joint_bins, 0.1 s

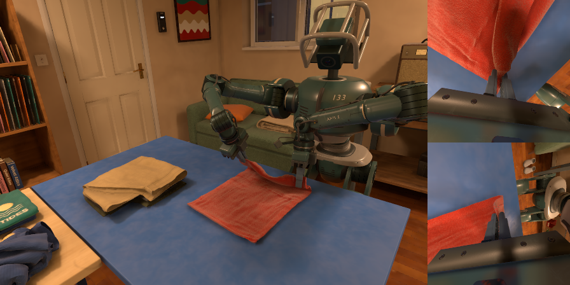R joints 111 35 -116 91 -48 97 -40, 392 -177 866, -54 2 -84, -84 3 54, 4. L joints 112 17 -111 121 91 -72 24, 353 32 810, 18 4 -98, -96 -21 -18, 9. Torso joints 244. Base. Camera 1146 369 1311, -68 -63 -37, -66 75 -6

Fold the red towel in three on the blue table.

128 128 128 128 128 128 128 2 128 128 128 127 128 128 127 15 128 128 128 128
